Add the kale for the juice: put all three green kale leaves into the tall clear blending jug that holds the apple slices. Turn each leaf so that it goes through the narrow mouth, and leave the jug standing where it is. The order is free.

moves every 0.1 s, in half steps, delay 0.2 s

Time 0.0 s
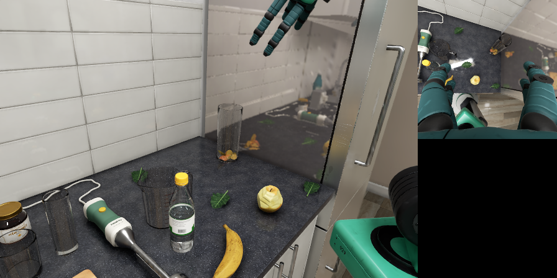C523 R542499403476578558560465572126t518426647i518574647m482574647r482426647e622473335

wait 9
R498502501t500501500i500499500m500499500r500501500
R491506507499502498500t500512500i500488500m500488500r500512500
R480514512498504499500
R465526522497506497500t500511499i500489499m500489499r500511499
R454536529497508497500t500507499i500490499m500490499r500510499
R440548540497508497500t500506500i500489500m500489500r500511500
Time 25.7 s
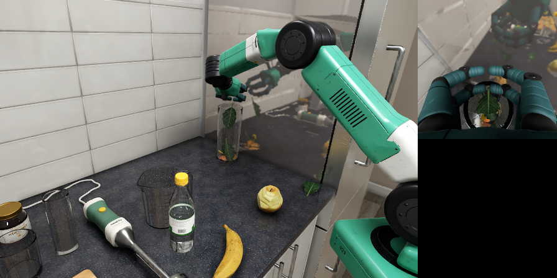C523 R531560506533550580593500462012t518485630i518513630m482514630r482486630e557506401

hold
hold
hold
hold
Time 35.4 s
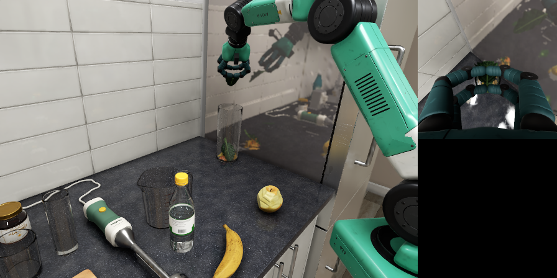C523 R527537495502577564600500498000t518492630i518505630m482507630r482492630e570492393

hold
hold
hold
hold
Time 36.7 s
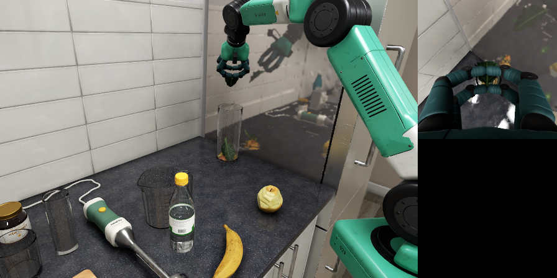C523 R527537495504580560600500492000t518492630i518505630m482507630r482492630e568495396

R498552501478524504500
R498568501478522504500
R498578499484518502500
R498580501488514501500
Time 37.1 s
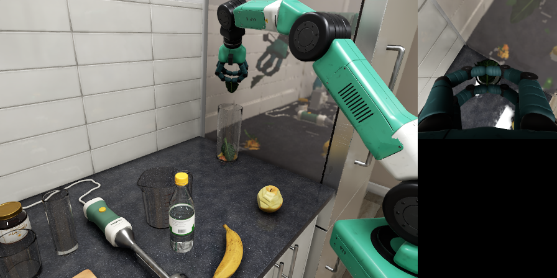C523 R527545494510587548598501478000t518492630i518505630m482507630r482492630e563504404

R500572500
R499556498496504501500
R502540499
R500526500
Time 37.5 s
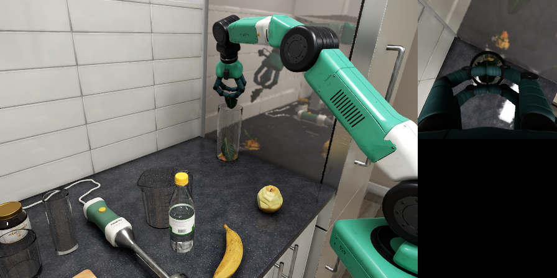C523 R527559494513590541595500470000t518492630i518505630m482507630r482492630e562508406

R500514500
hold
R500500500
hold
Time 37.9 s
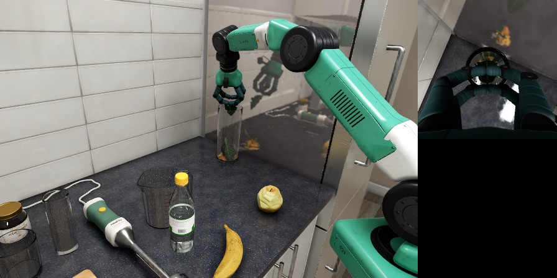C523 R527564494513591540595500469000t518492630i518505630m482507630r482492630e562508406

hold
Rt500498502i500501502m500501502r500499502
Rt500487509i500515509m500514509r500487509
Rt500473514i500528512m500529514r500471514
Rt500470512i500535513m500533513r500467513
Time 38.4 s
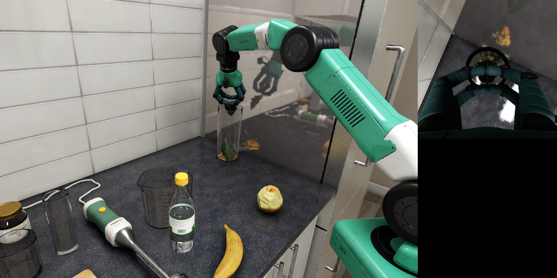C523 R527564494513591540595500470003t518489633i518507633m482510632r482490632e562508406

Rt500478506i500527507
Ri500515503
Rm500507500
Rm500503500
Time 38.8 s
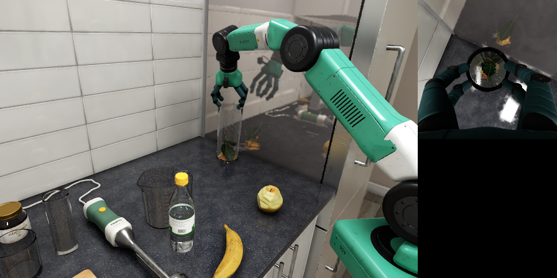C523 R527564494513591540595500470066t518459645i518541645m482540645r482459645e562508406

Rt500499500
Rt500499500
hold
hold
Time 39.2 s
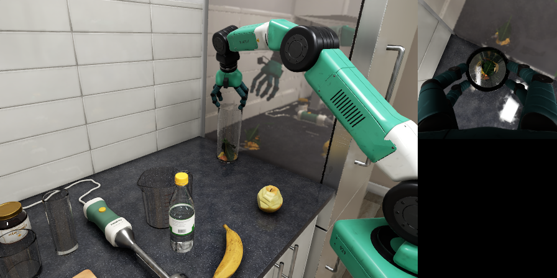C523 R527564494513591540595500470069t518458645i518543645m482543645r482457645e562508407

R500498500501500498500
R501494498503500497500
R502486493507500494500
R506472484512500490500
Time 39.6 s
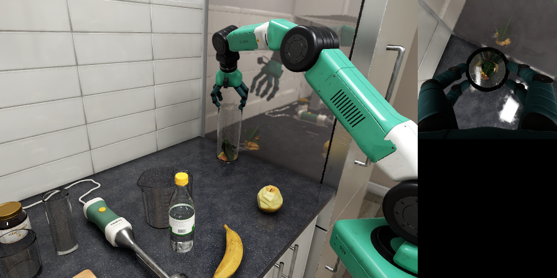C523 R527563494514590541595499470069t518457645i518543645m482543645r482457645e561508406

R513452471514498490500
R524430452515498494500
R532422443510498499500
R532430443505500503500
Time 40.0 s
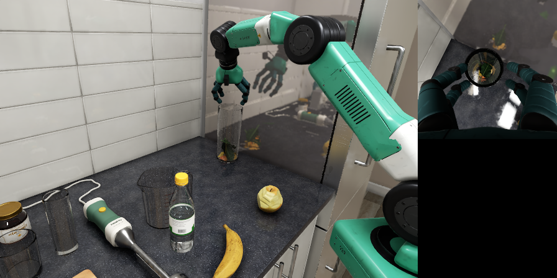C523 R529555489518586548595497470069t518457645i518543645m482543645r482457645e564499398

R524450454499500504500
R517466466495500504500
R512480478
R506490490499500502500
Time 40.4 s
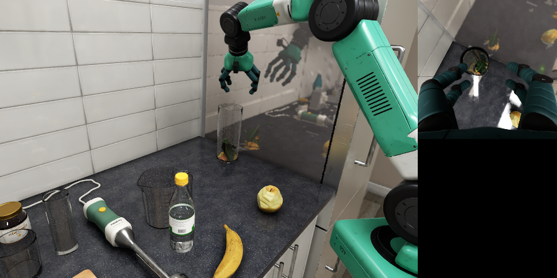C523 R534544480516586549596500471069t518457645i518543645m482543645r482457645e570489389

hold
hold
hold
hold
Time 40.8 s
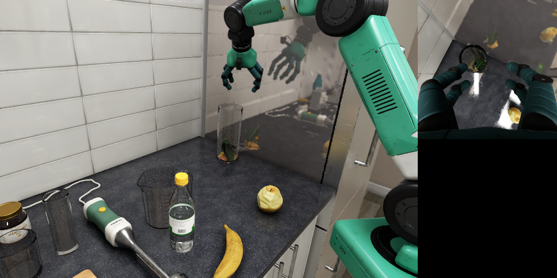C523 R535543478515586549596500471069t518457645i518543645m482543645r482457645e571488387

hold
hold
hold
hold
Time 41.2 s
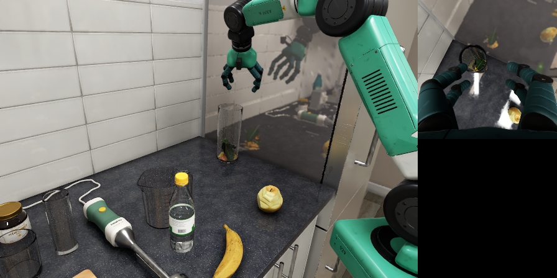C523 R535543479515586549596500471069t518457645i518543645m482543645r482457645e571488387

hold
hold
hold
hold
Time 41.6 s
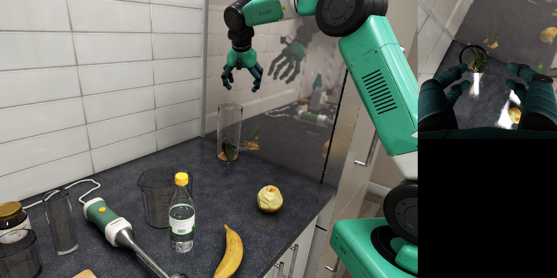C523 R535543479515586549596500471069t518457645i518543645m482543645r482457645e571488387

done
